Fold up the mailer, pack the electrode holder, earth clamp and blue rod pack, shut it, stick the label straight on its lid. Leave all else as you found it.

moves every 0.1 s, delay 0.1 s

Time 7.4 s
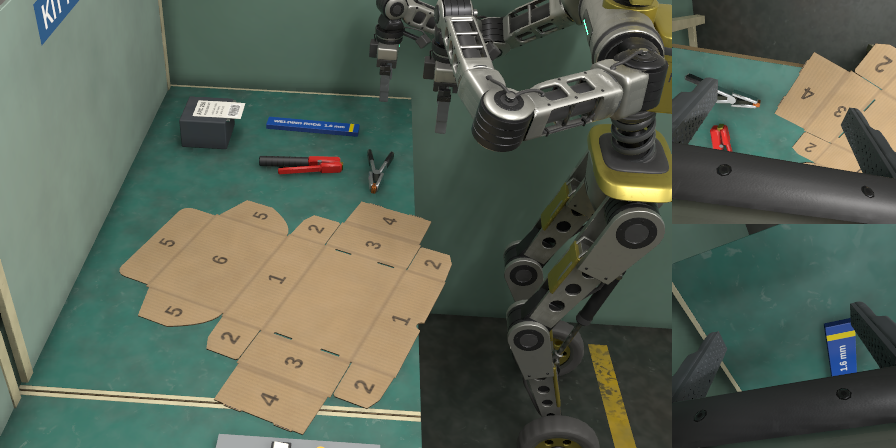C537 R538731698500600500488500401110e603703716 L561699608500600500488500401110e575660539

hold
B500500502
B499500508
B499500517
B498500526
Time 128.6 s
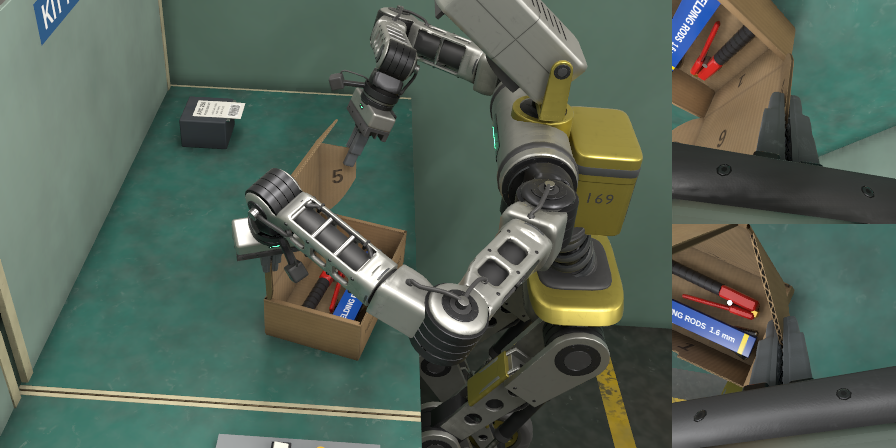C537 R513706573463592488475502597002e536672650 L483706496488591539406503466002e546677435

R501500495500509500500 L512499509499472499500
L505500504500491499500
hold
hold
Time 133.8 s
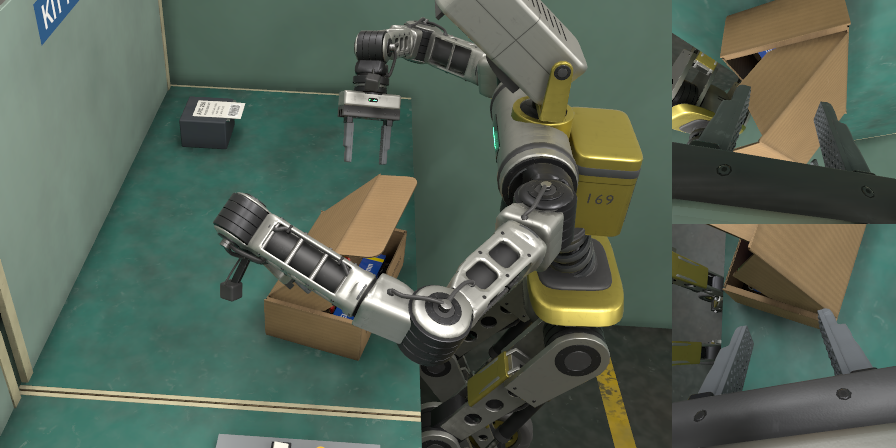C537 R522706574496583444403484484058e553685667 L493706492531583547433484573058e540681440

R505477491511508494522
R509455480521516489527
R510457465525519487500e452439436
R510473455524518485500e461444423
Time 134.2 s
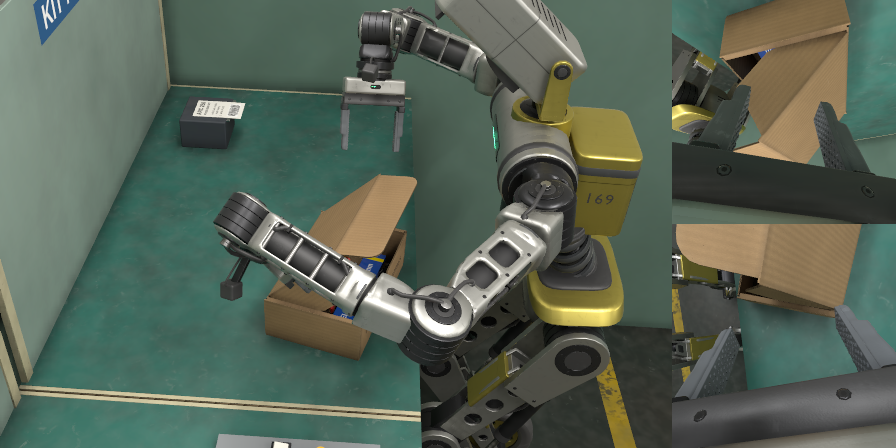C537 R525693566500594466400501501085e537668650 L493706492531583547433484573058e540681440

R507491447520516486500
R505507444516514488500
R502519449513511489500
R499524459510509491500
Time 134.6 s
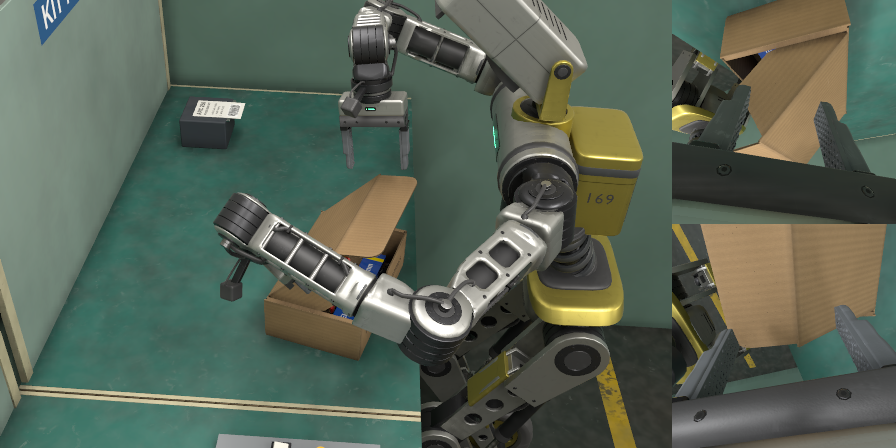C537 R526694543516598490405518525085e527658618 L493707492531583547433484573058e540681440

R498525477505505495500
R500524493501502499503
R503523499500500505500
R506522498501500510503
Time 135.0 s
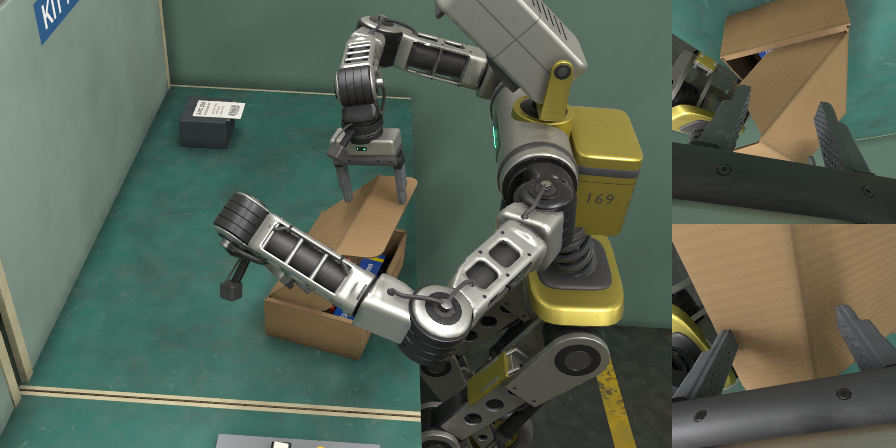C537 R526703537519598495407520531088e525661610 L493706492531583546433484573058e540681440

R505525498503500515500
R500528500505500518500
R494528502506499518497
R489525503505499518488
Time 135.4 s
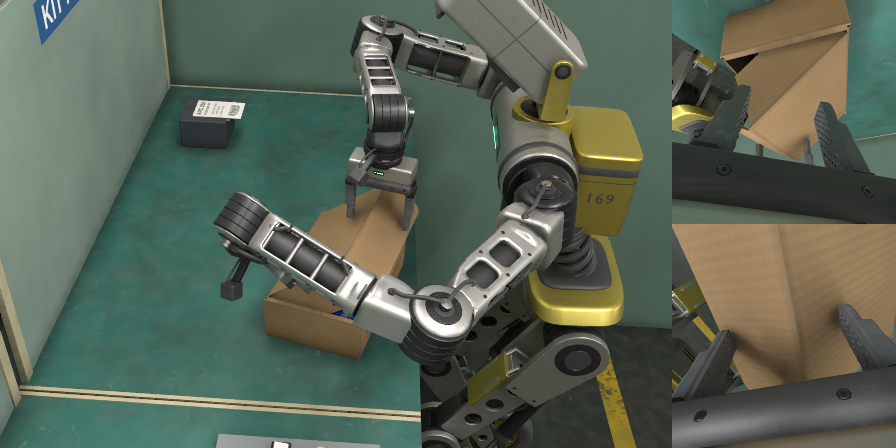C537 R526715537493600503405492530088e525659607 L493706492531583547433484573058e540681440

R487521504504500516500
R487517504504500514500
R491515503503500511500
R496514501503500508500
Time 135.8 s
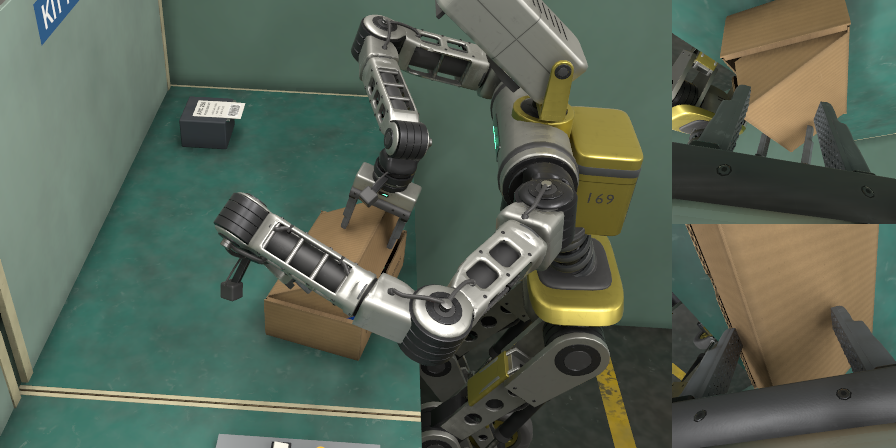C537 R523722538474596508408473529079e526658605 L493706492531583547433484573058e540681440

R499514500502500505500
R502513499500500501505
R508510498497500491500
R514507496495500481500
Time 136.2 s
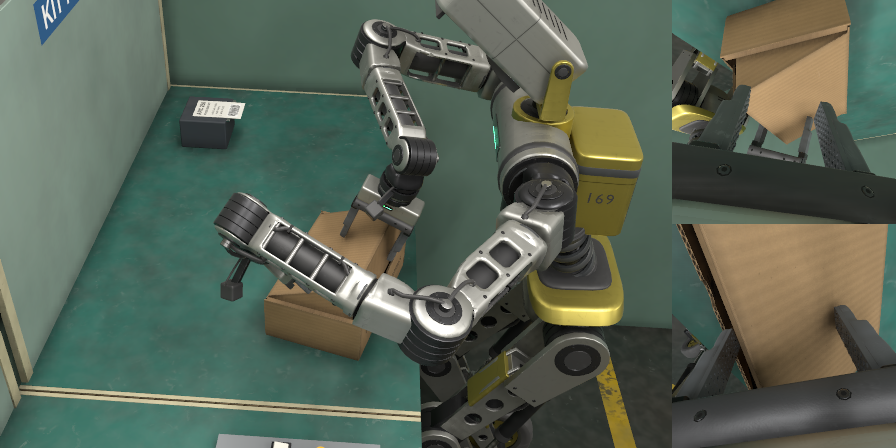C537 R523728538470595509409469529085e526659602 L493706492531583547433484573058e540681440

R515508496495500480497
R513509497496500484500
R510510497497500488500
R506510498497500491500
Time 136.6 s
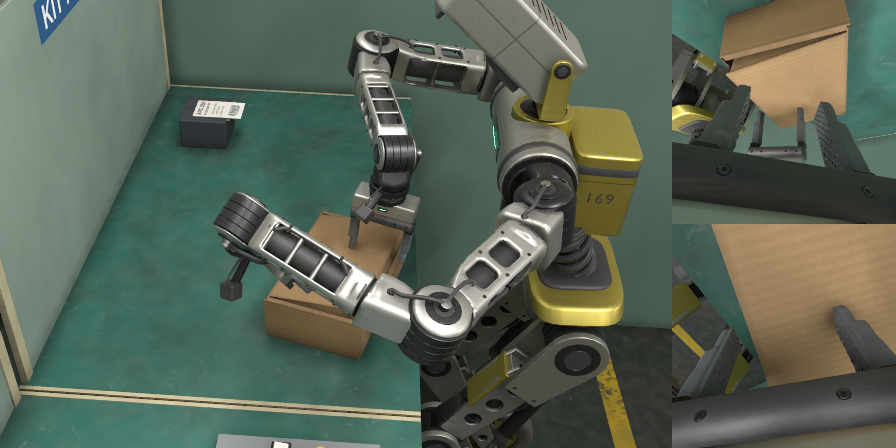C537 R528731536494600502405494531083e524666606 L493706492531583547433484573058e540681440

R504510499498500494500
R502509500499500496500
R501506500
hold
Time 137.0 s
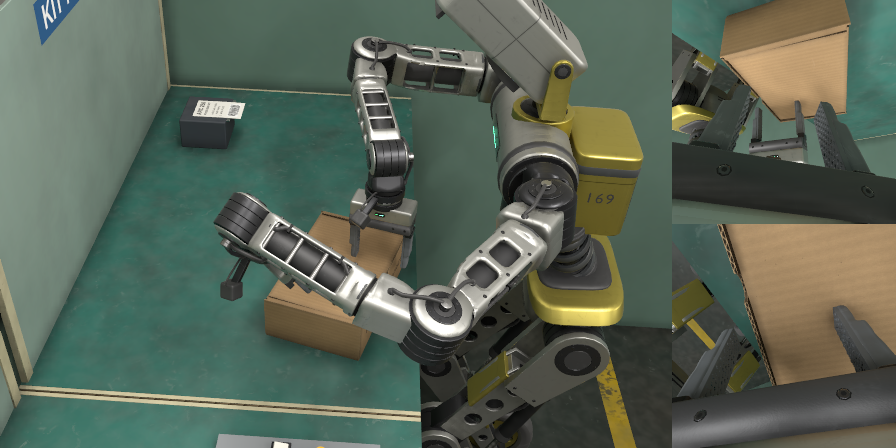C537 R529734536500600500405500531083e523670607 L493706492531583547433484573058e540681440

hold
R501483502
R498464508500499498473
R486469527501498503500
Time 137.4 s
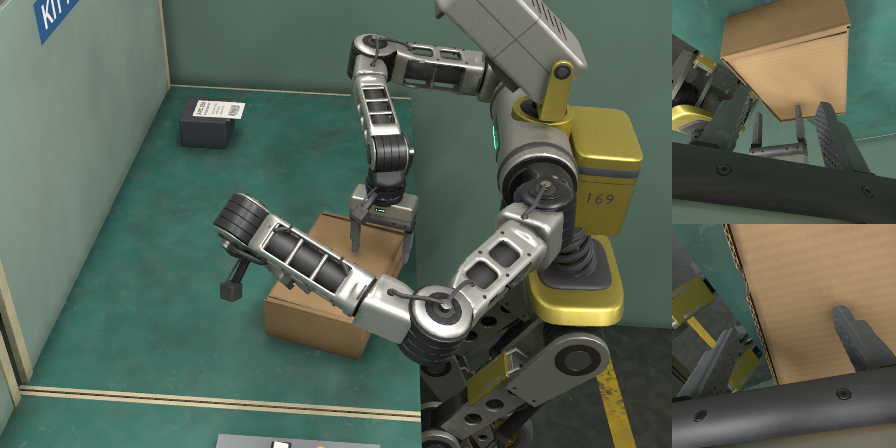C537 R529729537500600500405500531080e524669608 L493707492531583547433484573058e540681440

R475487546502498508500
R469497556502497511500
R468498557503497511500
R468497556503497511500
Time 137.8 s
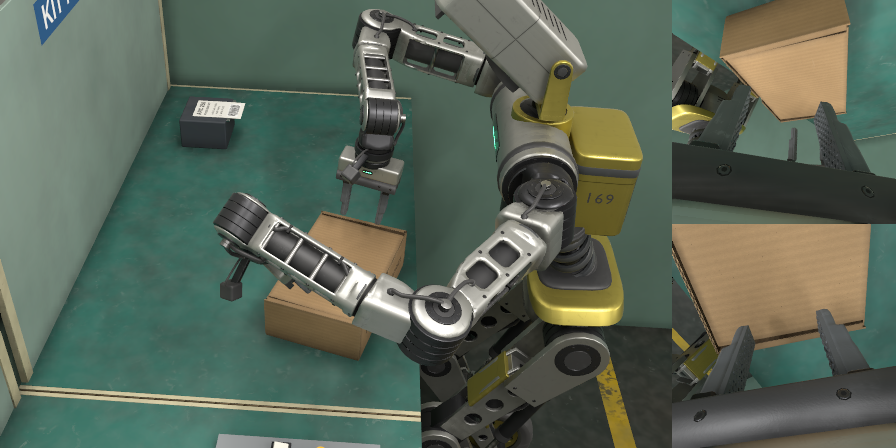C537 R519723557488599503404487527056e526663625 L493706492531583547433484573058e540681440

R468498556503497512500
R468498556503497512500e524497548
R468498556503497512500
R469497556503497512500
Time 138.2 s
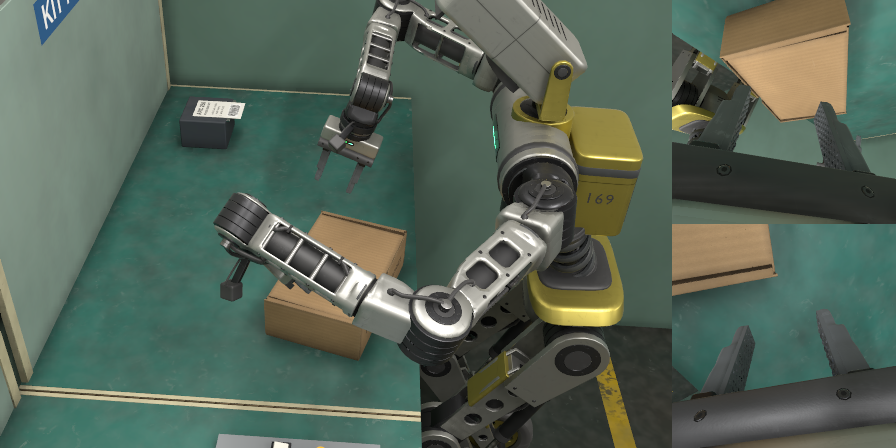C537 R505722582470595506407470521056e536662646 L493707492531583547433484573058e540681440

R469498556503497511500
R468499556502497511500
R468501556502497512500
R469502556502497512500e535510529
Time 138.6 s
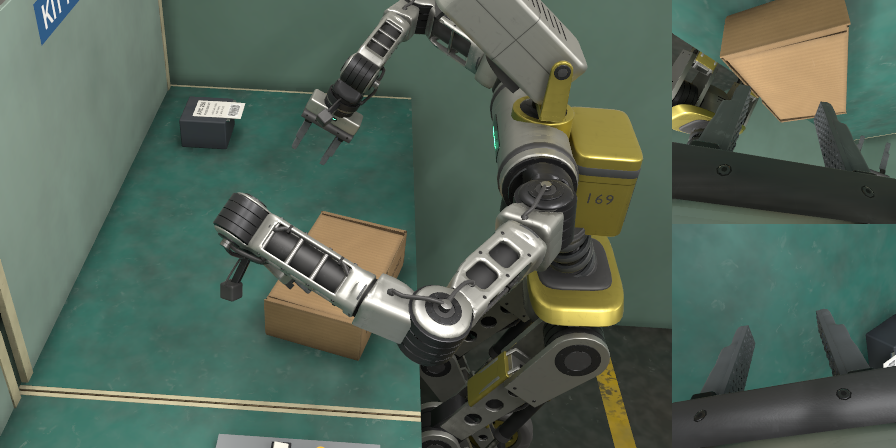C537 R491722611452587508414451515056e554667668 L493706492531583547433484573058e540681440

R468501556502497512500e534508524
R468501556501497512500
R469502556501497512500
R469503556501497512500
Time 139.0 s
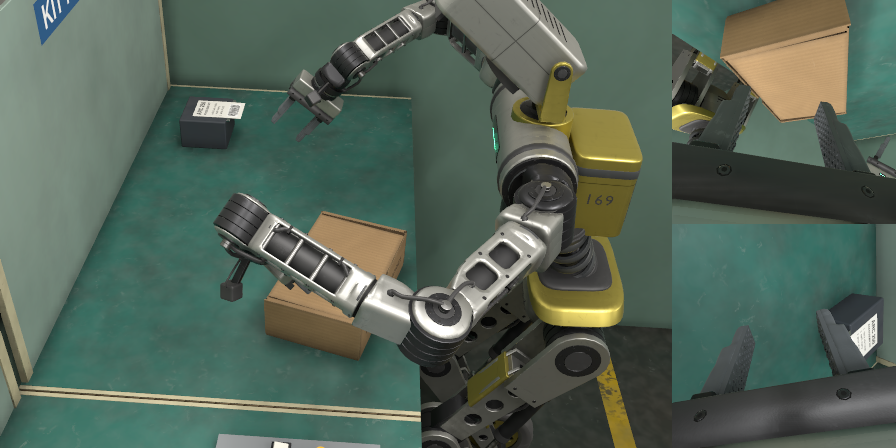C537 R479722633439579507422438510056e566671675 L493707492531583547433484573058e540682440

R469503556501497512500
R468502556501497512500
R468502555501497512500e505504502
R471502550500498511500e500502500
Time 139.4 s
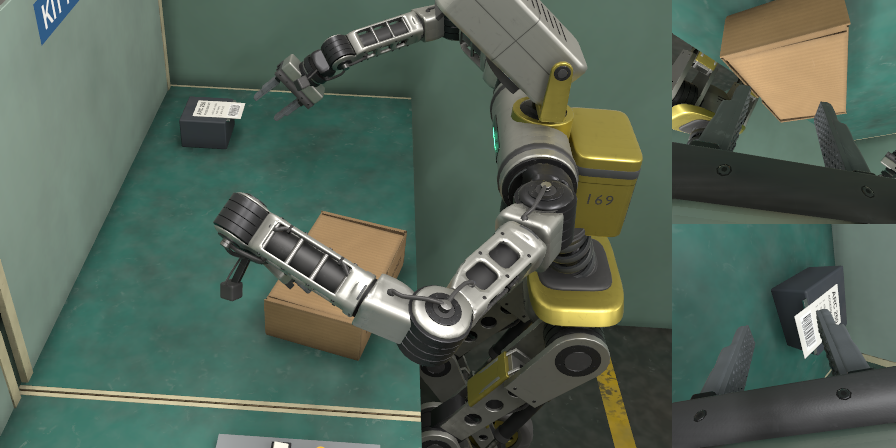C537 R466723658425566506434425505056e574675679 L493706492531583547433484573058e540682440

R476501541500498509500
R486500523500499506500
hold
hold
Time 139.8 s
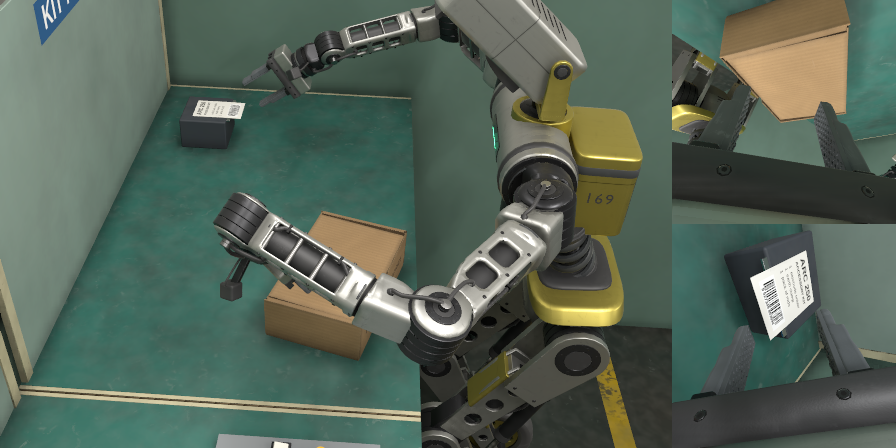C537 R458724673418557504443418503056e573676678 L493707492531583547433484573058e540681440

hold
R500501500
hold
R495505500
R487513501
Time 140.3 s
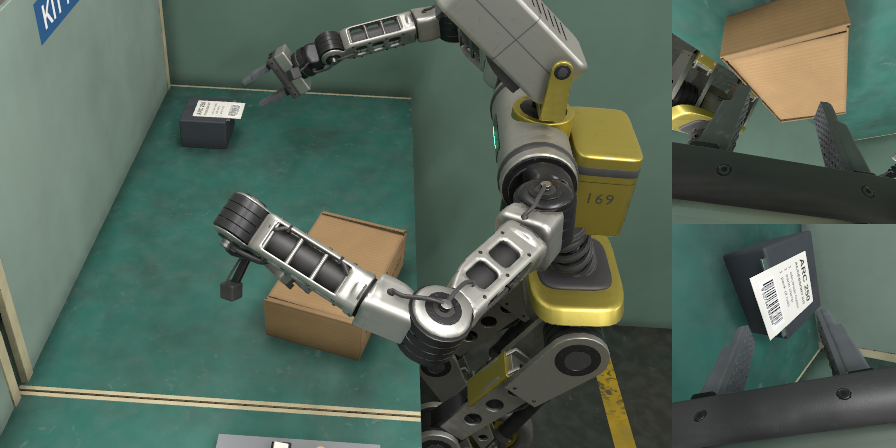C537 R458724673418557504443418503056e572677678 L493706492531583547433484573058e540681440

R481518502
R479517502
R482512501
R488508500
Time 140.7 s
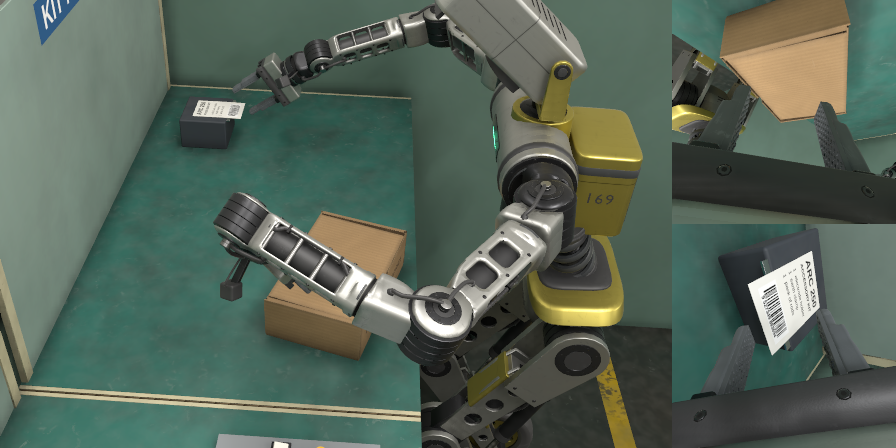C537 R450731674418557504443418503056e563679674 L493706492531583547433484573058e540681440

R494503500
hold
R500500500
R500500500500500500460
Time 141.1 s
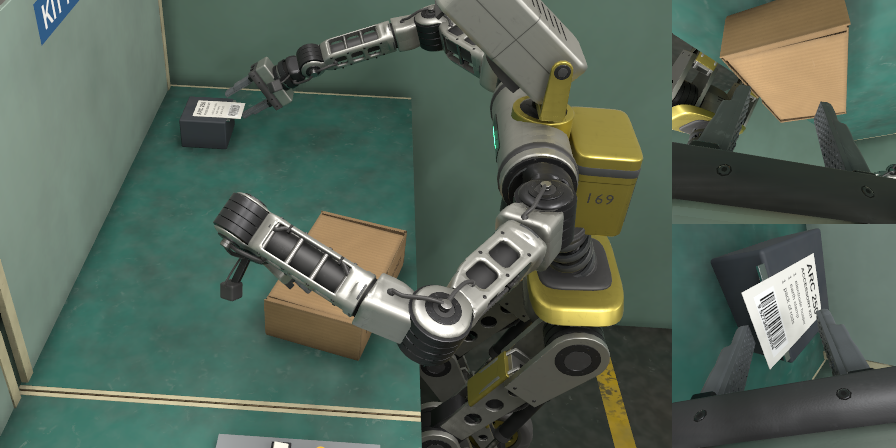C537 R448732674418557504443418503056e562679673 L493706492531583547433484573058e540681440

R500500500500500500460
R500500500500500500460
R500500500500500500477
hold
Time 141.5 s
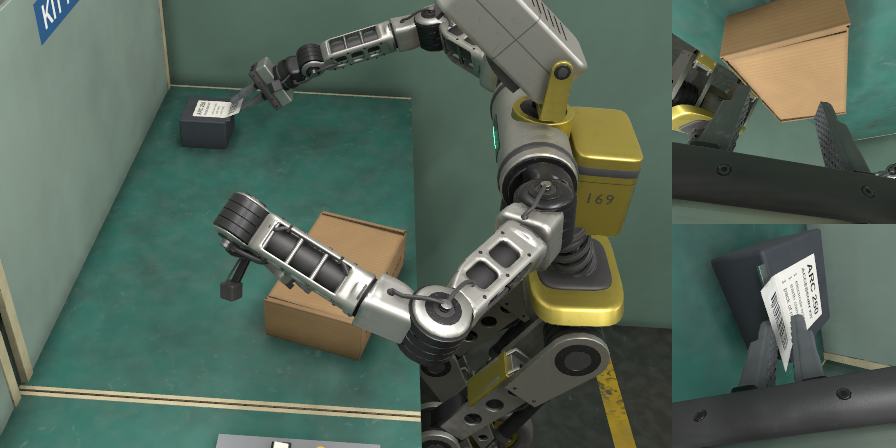C537 R448732674418557504443418503001e562679673 L493706492531583547433484573058e540681440

hold
hold
hold
R512491500
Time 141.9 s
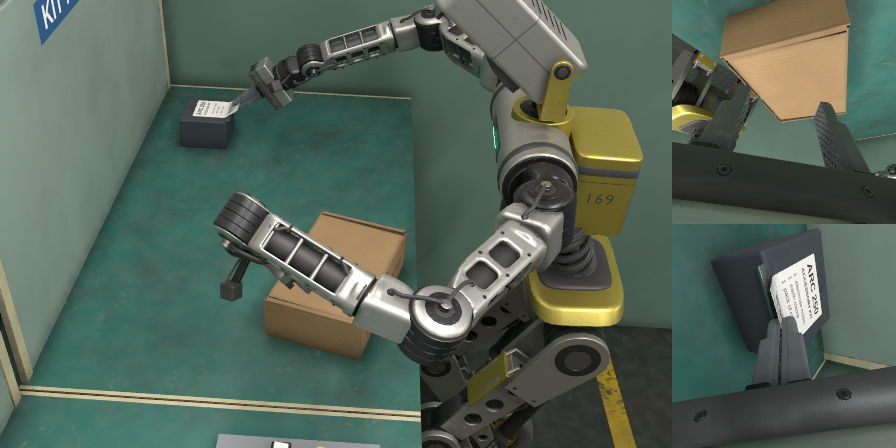C537 R448732674418557504443418503000e562679673 L493707492531583547433484573058e540681440

R524481499
R527467500
R523459500
R521454499
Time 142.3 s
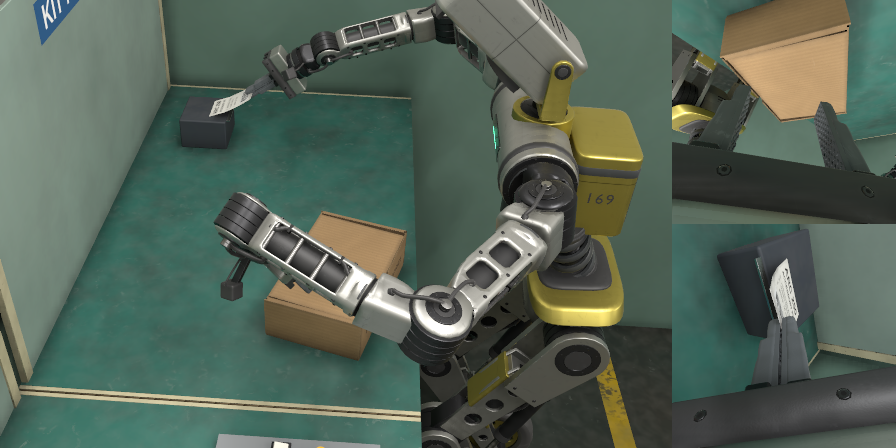C537 R457722674418557505443418503000e571677678 L493706492531583547433484573058e540681440

R519456499
R511473499
R503492500
hold
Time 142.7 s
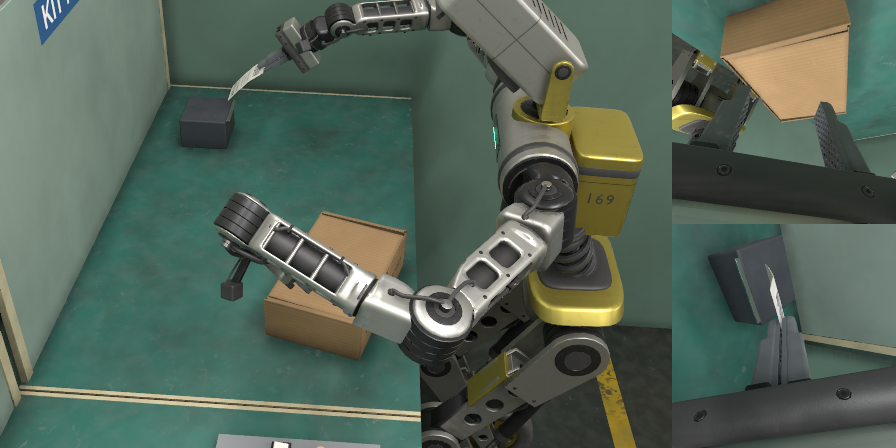C537 R463707673418557504443418503000e580674680 L493707492531583547433484573058e540681440

hold
B499500501
R500500500 B492500507
B480500517
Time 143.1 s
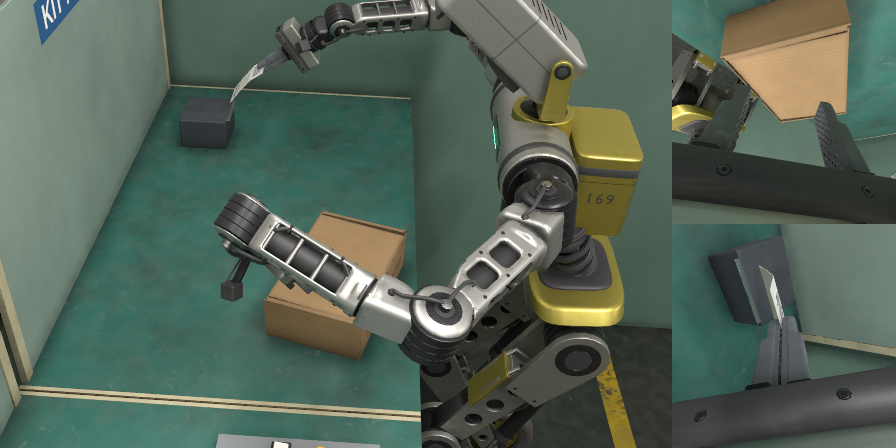C537 R463708673418557504443418503000e580674680 L494707492531583547433484573058e540681440

B467499530
R501498498 L502499499 B455498541
Re498496499 L502499499 B447498549
B442497553
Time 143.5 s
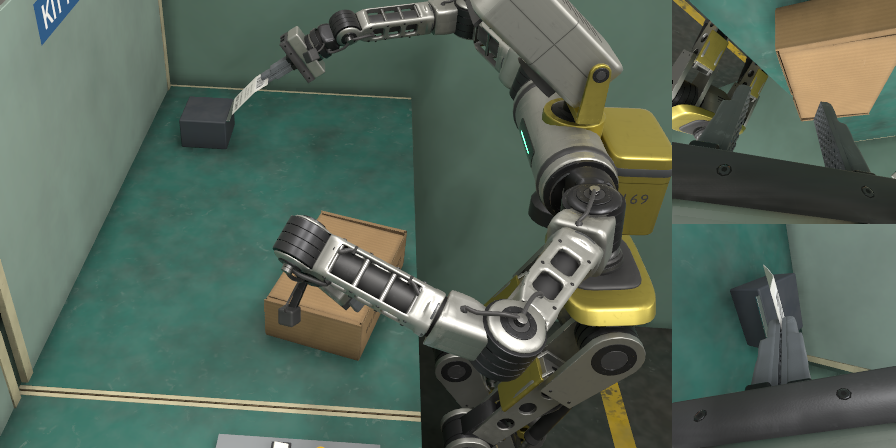C537 R467708657418557496443418497000e582674677 L516707480526583550426485565058e563681434

B440497555
L500500500 B441497553
B447498548
B456498541
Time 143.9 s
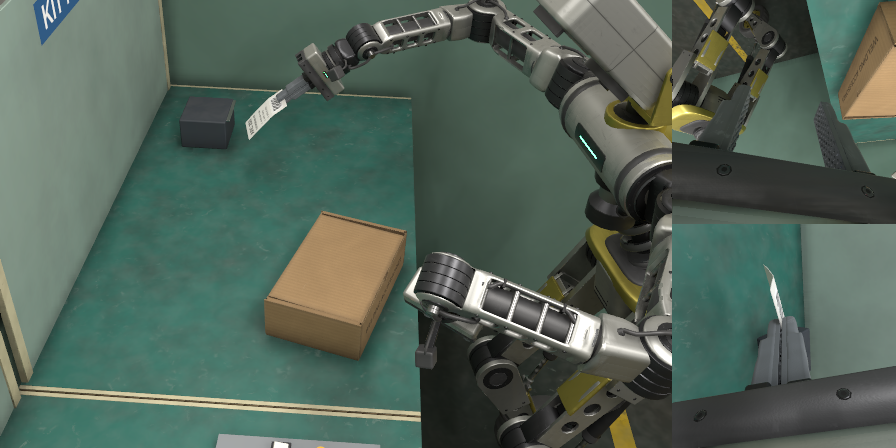C537 R478707633420557483444418488000e588673671 L556706466518583553416484552058e609681428

B467499531
L498501501 B480499519
R499501501 B492500508
L497501501
